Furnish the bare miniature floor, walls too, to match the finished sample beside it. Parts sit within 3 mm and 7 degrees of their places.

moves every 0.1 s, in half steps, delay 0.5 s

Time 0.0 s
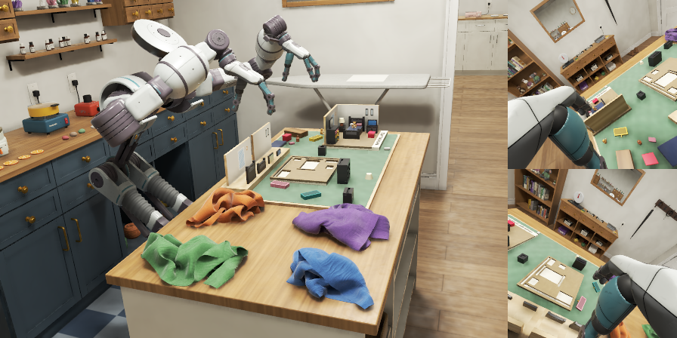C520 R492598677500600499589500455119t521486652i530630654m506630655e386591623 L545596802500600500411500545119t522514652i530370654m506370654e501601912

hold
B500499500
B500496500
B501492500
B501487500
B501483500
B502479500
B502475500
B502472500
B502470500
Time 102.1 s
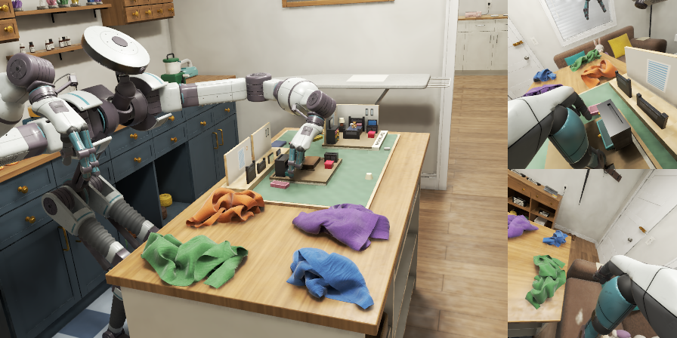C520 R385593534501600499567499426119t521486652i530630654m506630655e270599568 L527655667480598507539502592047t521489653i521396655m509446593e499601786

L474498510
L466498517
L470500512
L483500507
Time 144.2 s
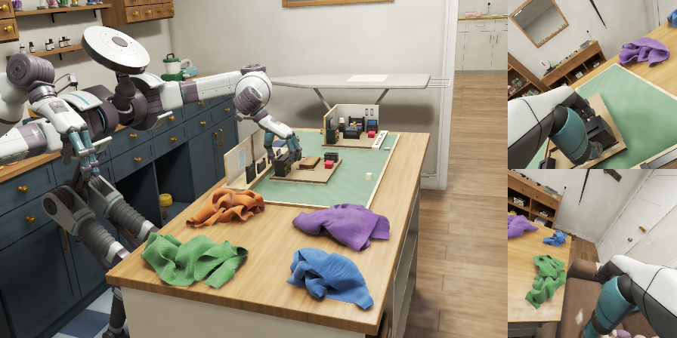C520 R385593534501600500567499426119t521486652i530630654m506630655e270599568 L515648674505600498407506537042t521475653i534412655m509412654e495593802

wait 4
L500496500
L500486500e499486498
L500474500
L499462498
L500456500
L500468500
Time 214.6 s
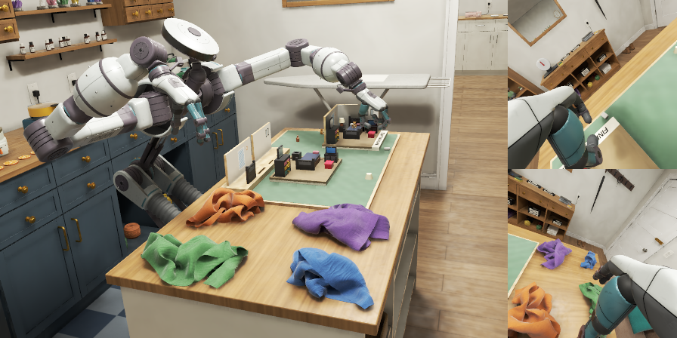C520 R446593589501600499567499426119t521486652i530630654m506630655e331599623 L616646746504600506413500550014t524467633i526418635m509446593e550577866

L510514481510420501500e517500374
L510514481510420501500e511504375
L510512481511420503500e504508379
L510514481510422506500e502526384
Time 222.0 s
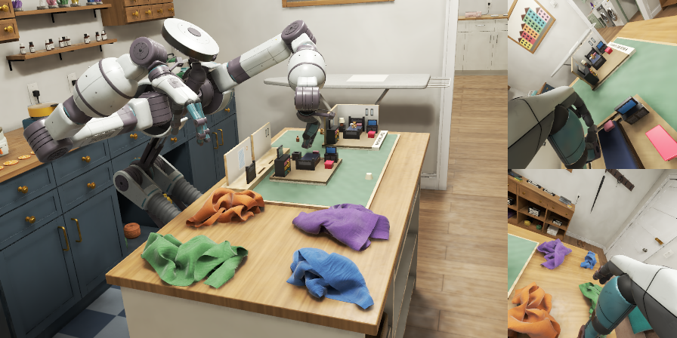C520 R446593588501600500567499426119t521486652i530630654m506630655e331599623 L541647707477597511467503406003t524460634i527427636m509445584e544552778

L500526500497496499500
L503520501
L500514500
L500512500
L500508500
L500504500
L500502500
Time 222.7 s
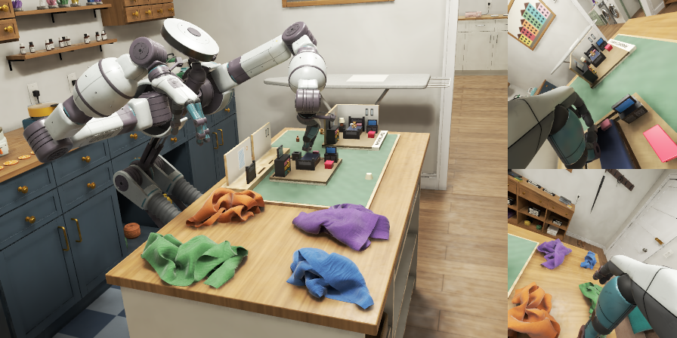C520 R446593588501600500567499426119t521486652i530630654m506630655e331599623 L541650707477597509469502405003t524460634i527427636m509445584e544554778

hold
hold
hold
L500500500t500499499i500501499
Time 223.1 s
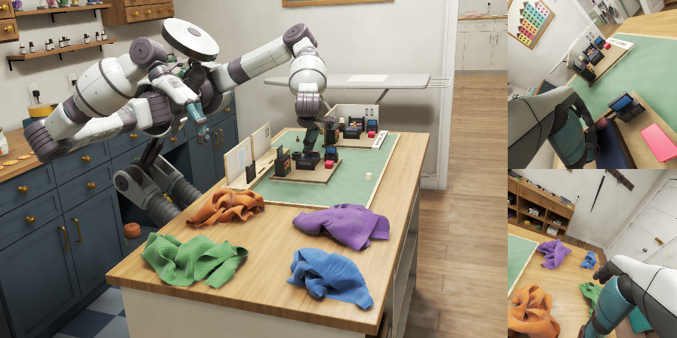C520 R446593588501600500567499426119t521486652i530630654m506630655e331599623 L541653707478597509469502405003t524460634i527427636m509445584e545555778

L500498500t500499500i500501500
L500496500t500501500i500499500
Lt500501500
L500498500t500502500i500499500
L500498500i500498500
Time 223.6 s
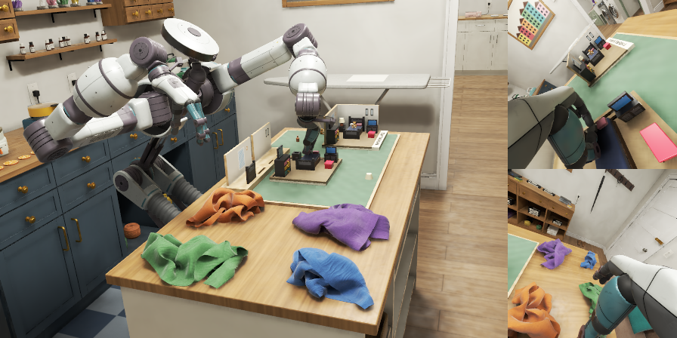C520 R446593588501600500567499426119t521486652i530630654m506630655e331599623 L541653707478597509469502405003t524460634i527427636m509445584e545555778

L500488500t500505500i499495500
L500476500t500507500i499491500m500500504
L500460500t500504499i499493499m500501506
L500454500m500500507e488470507
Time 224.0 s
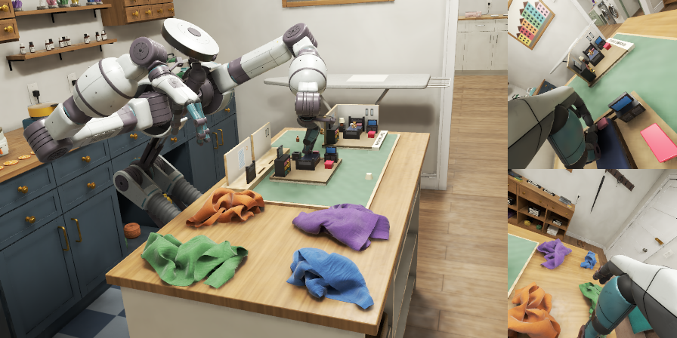C520 R446593588501600500567499426119t521486652i530630654m506630655e331599623 L541652707478597509469502405005t524461634i527426636m509445584e545555778

L500468500m500500505e491478505
L500488500
hold
hold
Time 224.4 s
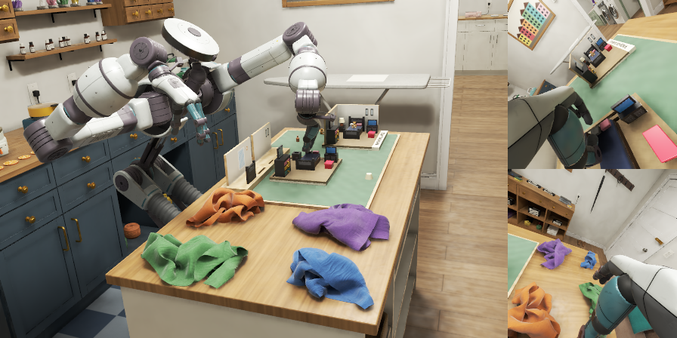C520 R446593588501600500567499426119t521486652i530630654m506630655e331599623 L541649707478597509469502405014t524466634i526420636m509445586e545554779

hold
hold
Lt500501502i499498503
Lt500507510i497489512
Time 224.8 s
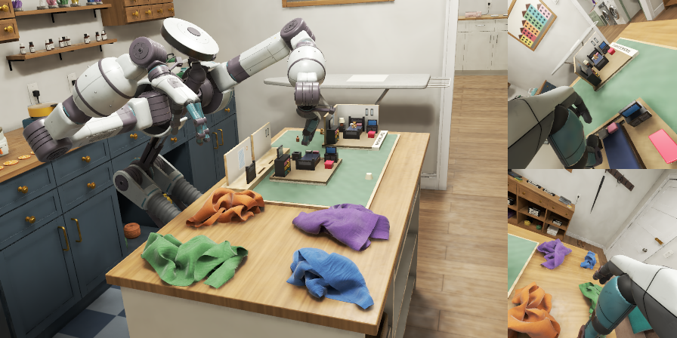C520 R445593589501600500567499426119t521486652i530630654m506630655e331599623 L541643707478597509469502405015t524467633i526417635m509446592e543550780

Lt501524519i496472519
Lt500536518i497461514
Lt500534510i499468505
Lt498524501i500485500
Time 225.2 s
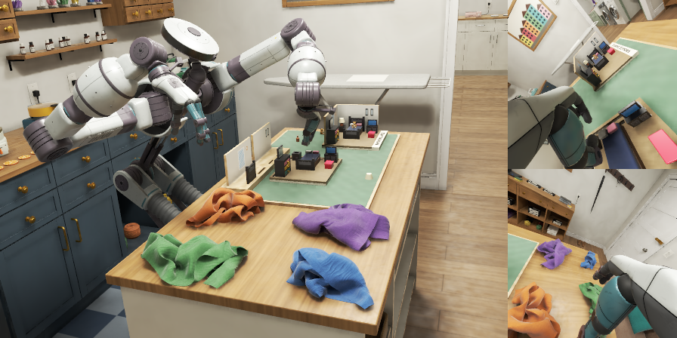C520 R446593589501600500567499426119t521486652i530630654m506630655e331599623 L541643707478597509469502405015t524467633i526417636m509446592e543550780

Lt497511498i500494498
Lt498506498i500497499
hold
hold
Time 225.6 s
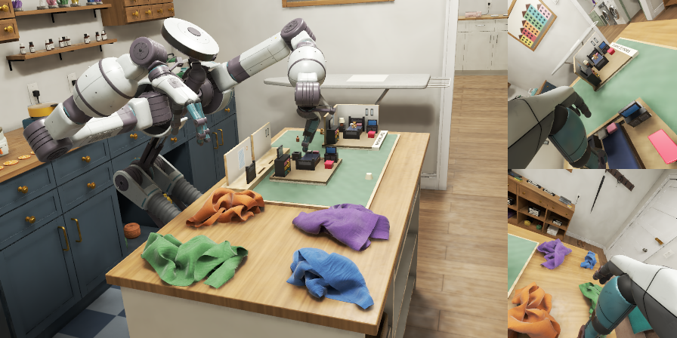C520 R446593588501600500567499426119t521486652i530630654m506630655e331599623 L541643707478597509469502405061t524495654i521382655m509446592e543550780

hold
hold
hold
hold
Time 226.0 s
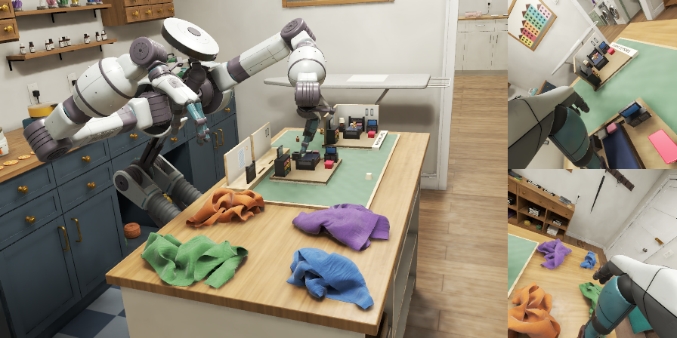C520 R446593588501600500567499426119t521486652i530630654m506630655e331599623 L541643707478597509469502405085t522513652i522370652m509446592e543550780

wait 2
L503496514t500493501i500509502
L507492533499500498500t500490501i500512502
L512492555t500487501i500514501
L515498572498500497500t500489500i500511500
L519502588500500496500t499489500i499510500e511480581
L522502598499502494500t499489500i499510500e508478592
L522500602499502494500t500489500i500511500e507482599
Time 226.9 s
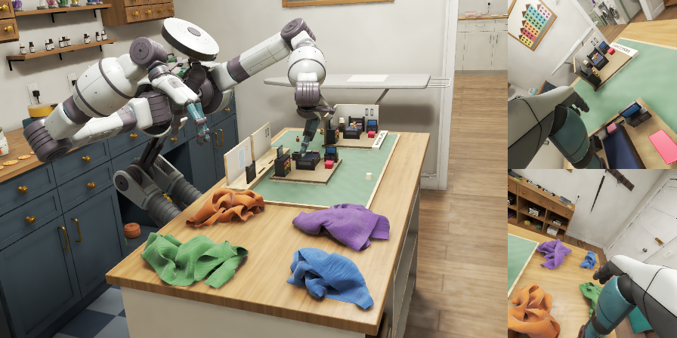C520 R446593588501600500567499426119t521486652i530630654m506630655e331599623 L541643708478597509469502405083t522512652i522372653m509446592e543549781

L523500604498502492500t500488500i500511500e504486603
L522500605498502492500t500488500i501511500e502490602
L522502605498502492500t500489500i501511500e497492602
L523502604499502494500t500491500i501511500e497502605
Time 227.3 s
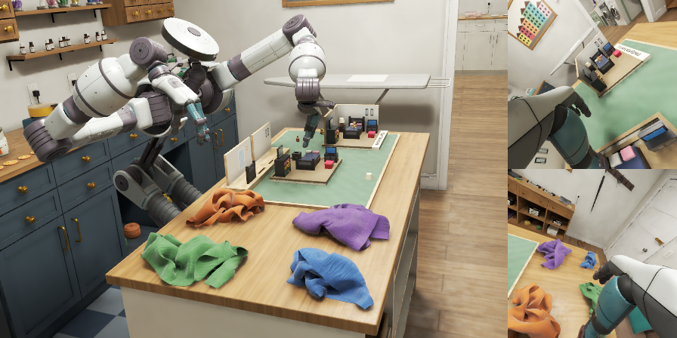C520 R446593589501600500567499426119t521486652i530630654m506630655e331599623 L545643722480598508469501405060t522497653i521389654m509446592e546546795

L522502602501502493500t500491500i501509500e505530616
L523502604500500491500t500492500i500504500e502538618
L523502604500500491500t500498500i500503500e497546623
L522502605498502492500t500498500e489554625
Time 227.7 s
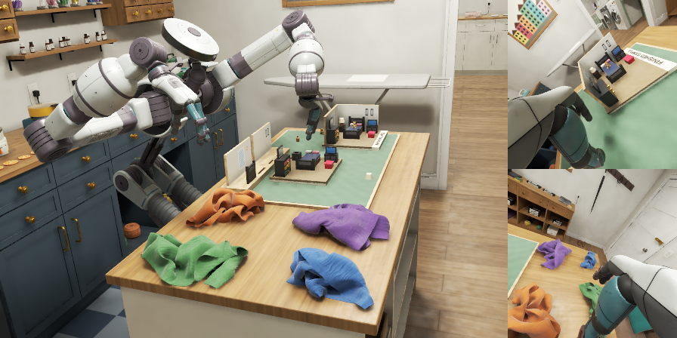C520 R446593588501600500567499426119t521486652i530630654m506630655e331599623 L550643744486599506467501406039t521483653i521402654m509446592e547543817

L521504603498502492500t501500500e486568627
L522502602498502492500t501496499i501505499m500500497e477568623
L522504602501502493500t500498500i500500501m500500501e467558614
L520506594501500493500i500501500m500500501e466564604
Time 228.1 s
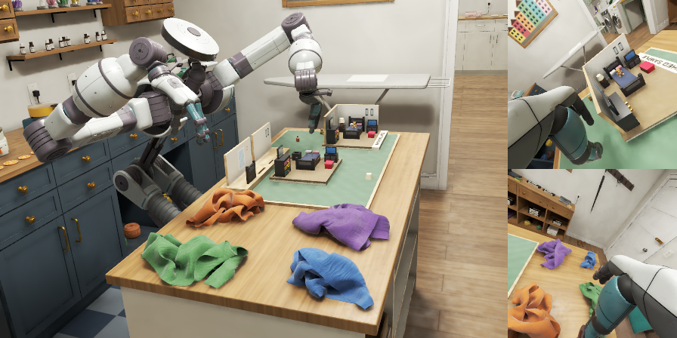C520 R446593588501600500567499426119t521486652i530630654m506630655e331599623 L555643766491600505466501406022t521472653i522413654m509446592e547547841

L517510580t500496500i500503500m500500498e468566591
L513518561500500496500t500501500i500500499m500500501e472550566
L511524544t500501500i500498500e480540543
L506520524e490528524
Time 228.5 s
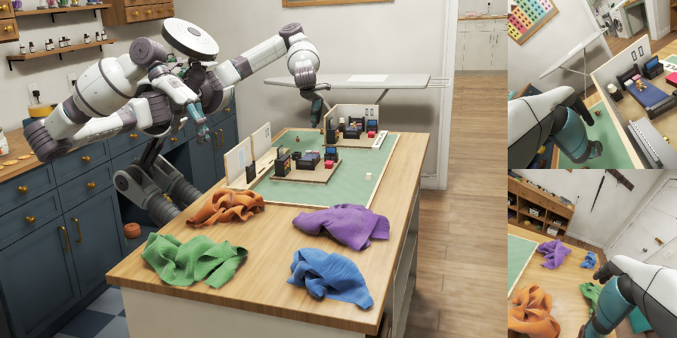C520 R446593589501600500567499426119t521486652i530630654m506630655e331599623 L561644790498600502465501406018t522470653i523417654m509446591e542563874

L501516511e499522510
L500510500
L500506500
hold
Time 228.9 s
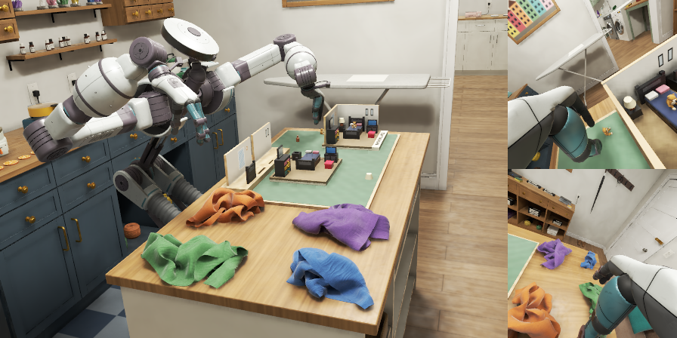C520 R446593589501600500567499426119t521486652i530630654m506630655e331599623 L564646805500600501465501406015t522467653i523418654m509446591e537573888

hold
hold
L510510494500502500500
L519524489
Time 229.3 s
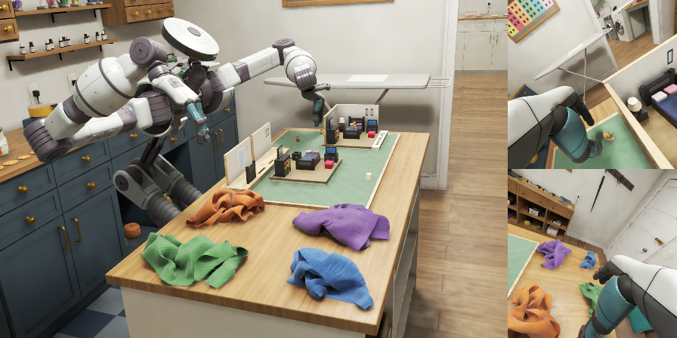C520 R446593588501600500567499426119t521486652i530630654m506630655e331599623 L565649808501600502465502407018t522469653i523415654m509446593e536578891

L516542491501502497500
L509552495501504497500
L502540499e506510494
L500522500e502500499
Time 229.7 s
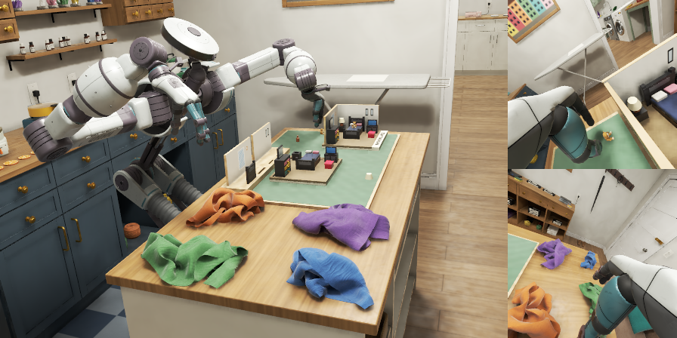C520 R446593589501600500567499426119t521486652i530630654m506630655e331599623 L565650808501600502464502407018t522469653i523415654m509446593e536578891

L499508498
L500508500
hold
Lt500502501
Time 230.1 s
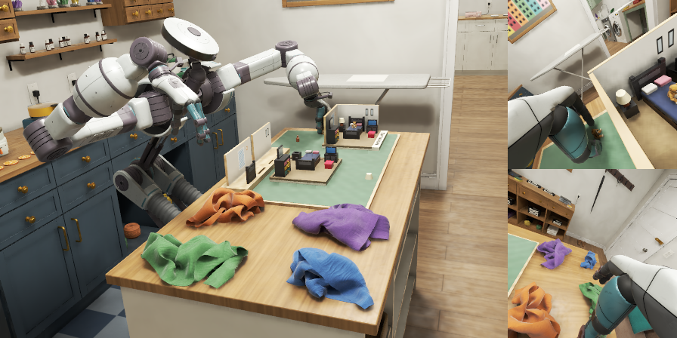C520 R446593588501600500567499426119t521486652i530630654m506630655e331599623 L568659806502600502462503407018t522469653i523415654m509446593e538580888

hold
hold
L500502500503506501500t500502501
L501498502503512501500
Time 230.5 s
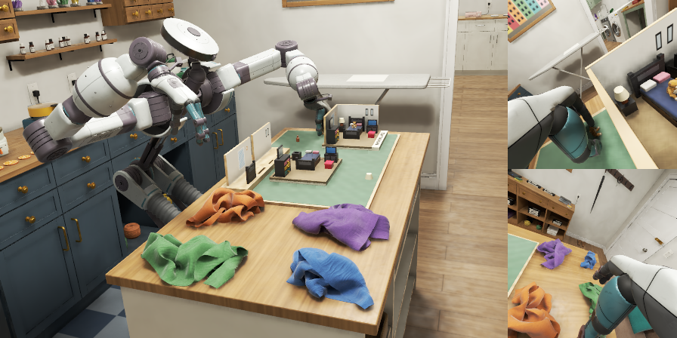C520 R445593588501600500567499426119t521486652i530630654m506630655e331599623 L568660806503600502462502407017t521468652i523415654m509446593e538580888

L499498503503510501500
L498498501
Lt499501500
hold
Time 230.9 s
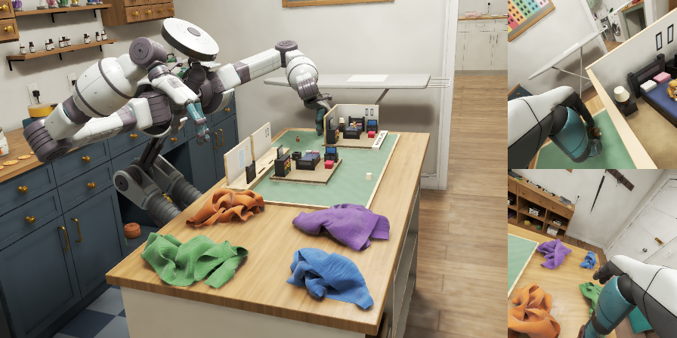C520 R445593588501600500567499426119t521486652i530630654m506630655e331599623 L568660806502600501462502408017t521468653i523415654m509446593e538580888

Lt500496499
Lt500493499i500504500
Lt500494500
Lt500496500
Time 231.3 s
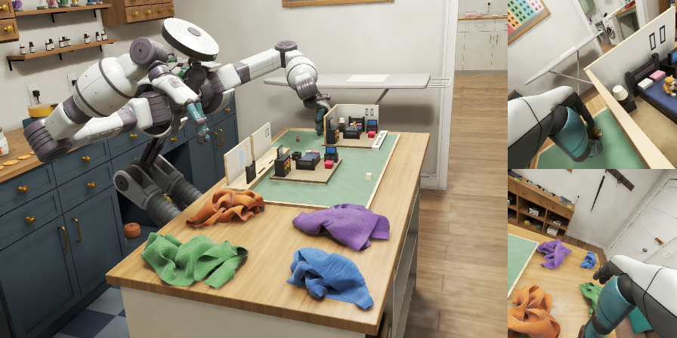C520 R446593589501600500567499426119t521486652i530630654m506630655e331599623 L568659807502600502457503410019t522470654i523415654m509446593e537580889

Lt500497500i500504500
Lt500496500
Lt500496500i500504500
Lt500496500i501504500
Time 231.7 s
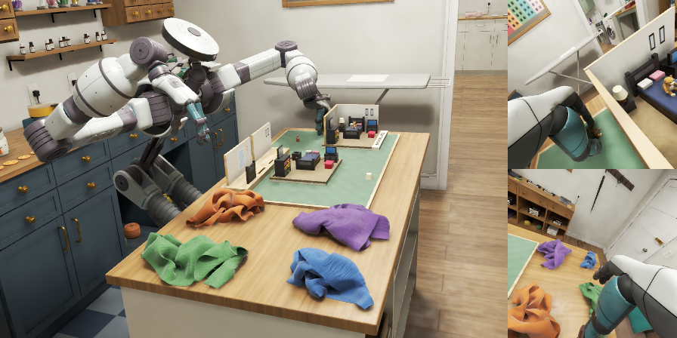C520 R446593589501600500567499426119t521486652i530630654m506630655e331599623 L568659807502600502457503410014t521466653i523416655m509446593e538580889

Lt500496500i501504500
Lt500501500i500499500
Lt500497499i500502499m500500499
Lt501494498i501506498m500501496
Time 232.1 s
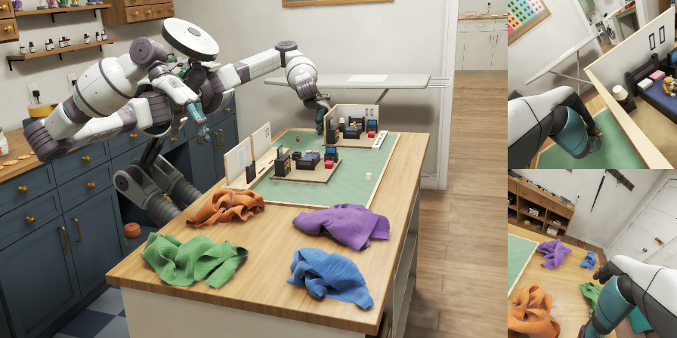C520 R446593588501600500567499426119t521486652i530630654m506630655e331599623 L568659807502600503457503410008t521462653i523421655m509446593e538580889

L499498498t501492498i501508498
L495486491500502500500m500500496
L486476478500506500500m500500496
L470474450500516500500m500500496e517472465
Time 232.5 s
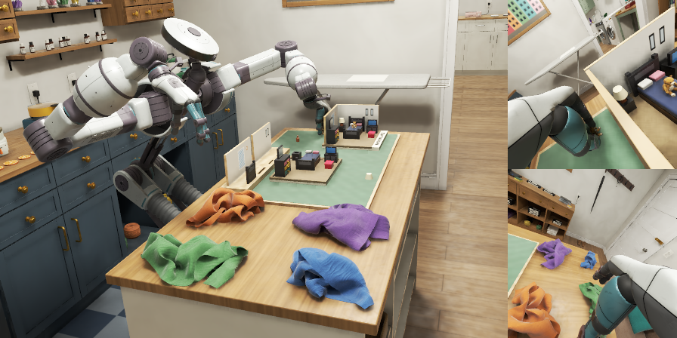C520 R446593588501600500567499426119t521486652i530630654m506630655e331599623 L568659807502600503457503410005t521460653i524422655m509446593e538580889

L456478421500524500500m500500496e531466441
L447480397500534500500m500500496e540458416
L446482382500542500500e543458405
L446480374500550500500m500500496e540458395
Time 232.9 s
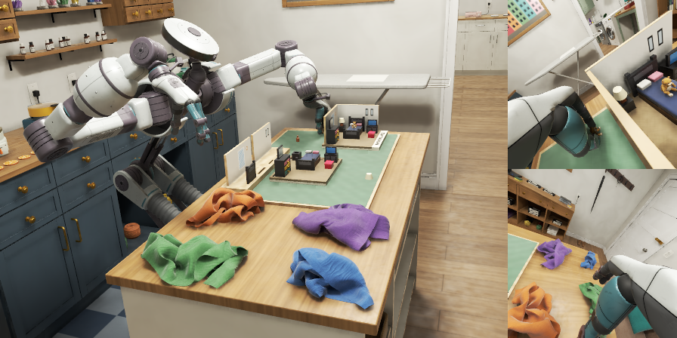C520 R446593589501600500567499426119t521486652i530630654m506630655e331599623 L568657805502600502456503410003t522459653i524424654m509446589e538580889

L450478372501554502500e535462394
L458478370499556503500e526464399
L464478369498556501500m500499498e520466404
L469478366498558501500e515472407
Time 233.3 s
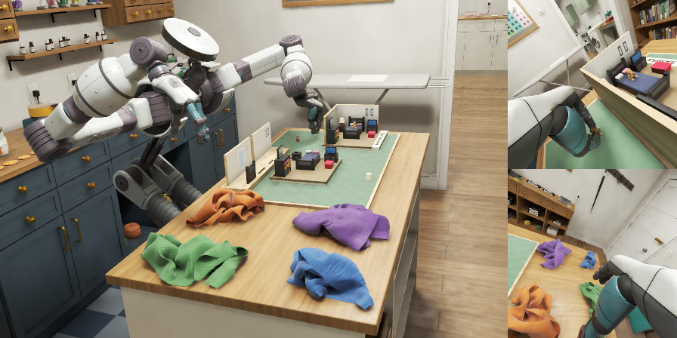C520 R446593588501600499567499426119t521486652i530630654m506630655e331599623 L558653788503600502439504421003t522459653i524424654m509446584e544573877

L475478365498558501500e510476412
L482480364498558501500e509484422
L489478364497556502500e505486431
L494478366497552502500e503492432
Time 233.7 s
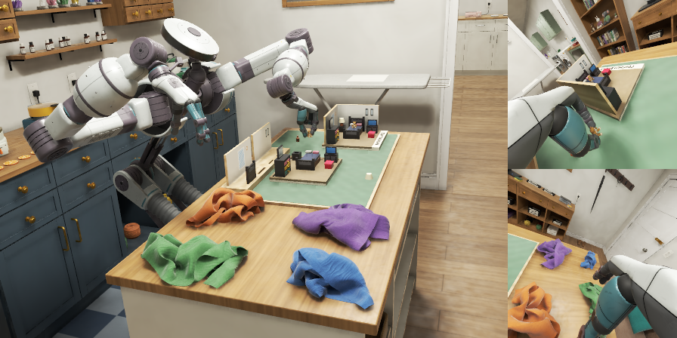C520 R446593588501600499567499426119t521486652i530630654m506630655e331599623 L548648761503600502413504450003t522459653i524424654m509446580e551565854

L501478369497546502500e502494433
L506484382497538499500e503500439
L508492399497530499500e504510445
L508506424496522500500e504516459
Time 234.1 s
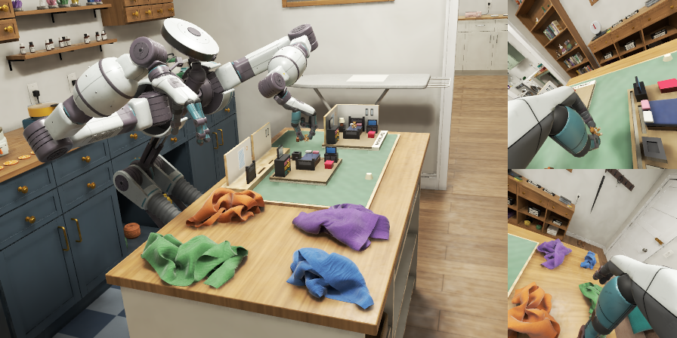C520 R446593588501600499567499426119t521486652i530630654m506630655e331599623 L542644733504600502401504490004t522459653i524424654m509445579e554559834

L508518445496514500500e506518469
L507520471e505512484
L505514488497502499500e503510494
L503508498
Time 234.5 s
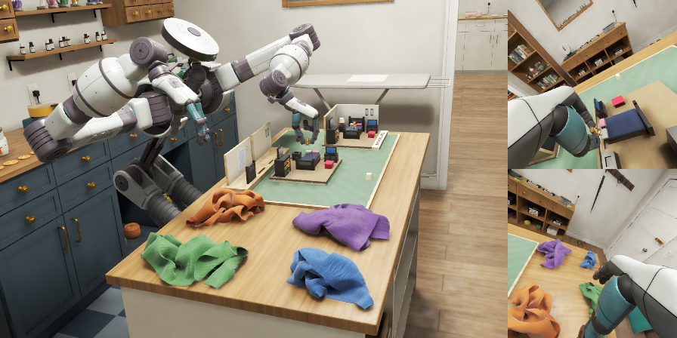C520 R446593588501600499567499426119t521486652i530630654m506630655e331599623 L542640707504600501402503521003t522458653i524424654m509445579e554557818

hold
hold
hold
L499502503497496502500
